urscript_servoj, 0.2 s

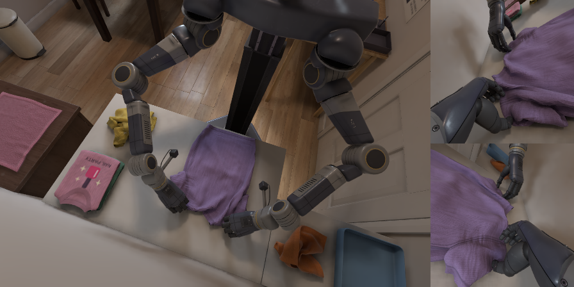R joints 34 69 -93 63 101 -51 -51, 570 -98 796, 0 0 -100, 34 94 0, 48, tips 15 15 124, 21 78 125, 4 78 125, -12 79 122, -27 81 109. L joints 43 71 -99 71 98 -44 -39, 564 146 796, 0 -1 -100, -53 85 -1, 48, tips 15 -15 124, 21 -78 125, 4 -78 125, -13 -79 122, -27 -81 109. Torso joints 548. Base. Camera 657 34 1615, -41 -9 -91, -37 92 7
servoj([0.5860, 1.2002, -1.6227, 1.0984, 1.7583, -0.8882, -0.8910]) # right
rq_move(127) # right
set_thumb([0.015, 0.015, 0.124]) # right
set_index([0.021, 0.078, 0.125]) # right
set_middle([0.004, 0.078, 0.125]) # right
set_ring([-0.012, 0.079, 0.122]) # right
set_little([-0.027, 0.081, 0.109]) # right
servoj([0.7514, 1.2406, -1.7335, 1.2334, 1.7123, -0.7605, -0.6873]) # left
rq_move(127) # left
set_thumb([0.015, -0.015, 0.124]) # left
set_index([0.021, -0.078, 0.125]) # left
set_middle([0.004, -0.078, 0.125]) # left
set_ring([-0.013, -0.079, 0.122]) # left
set_little([-0.027, -0.081, 0.109]) # left
set_torso([0.548])
set_base([0.000, 0.000, 0.0000])

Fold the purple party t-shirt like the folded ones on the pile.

servoj([0.5831, 1.1968, -1.6236, 1.0894, 1.7581, -0.8891, -0.8950]) # right
set_index([0.021, 0.079, 0.125]) # right
set_little([-0.027, 0.082, 0.109]) # right
servoj([0.7476, 1.2384, -1.7346, 1.2261, 1.7113, -0.7608, -0.6891]) # left
rq_move(129) # left
set_thumb([0.015, -0.016, 0.124]) # left
set_base([0.000, 0.000, 0.0005])
